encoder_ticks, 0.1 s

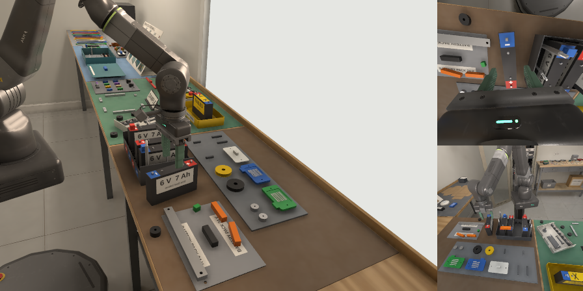R joints 42 41 85 0 54 -38, 390 -389 979, 0 0 -100, 7 100 0, 60. Torso joints 519. Base. Camera -27 -1010 1433, 60 64 -48, 75 -66 8
2529,2513,3020,2050,2658,1611,60,519,0,0,2048

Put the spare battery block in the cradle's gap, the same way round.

2531,2520,3023,2047,2649,1619,60,519,0,0,2048
